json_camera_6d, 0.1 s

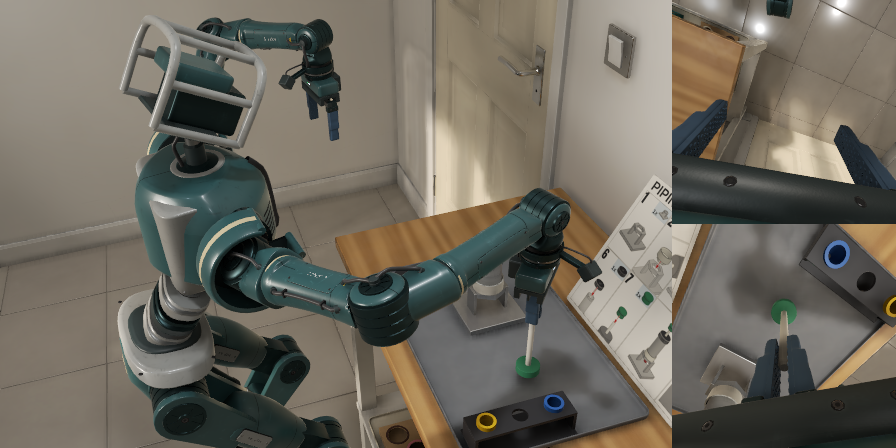R 334 152 1237, 8 81 58, -47 54 -70, 9. L -28 -229 1678, 8 81 58, -40 -50 77, 110. Base. Camera 1805, -8 -81 -58
{"right": {"position": [0.334, 0.152, 1.237], "rotation": [0.882, 0.215, -0.421, -0.466, 0.541, -0.700], "gripper": 0.009}, "left": {"position": [-0.028, -0.229, 1.678], "rotation": [-0.913, 0.292, -0.284, -0.400, -0.505, 0.765], "gripper": 0.110}, "base": [0.000, 0.000, 0.000]}

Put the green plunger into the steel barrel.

{"right": {"position": [0.329, 0.113, 1.215], "rotation": [0.958, 0.100, -0.270, -0.277, 0.574, -0.771], "gripper": 0.000}, "left": {"position": [-0.028, -0.229, 1.678], "rotation": [-0.913, 0.293, -0.284, -0.400, -0.504, 0.765], "gripper": 0.110}, "base": [0.000, 0.000, 0.000]}
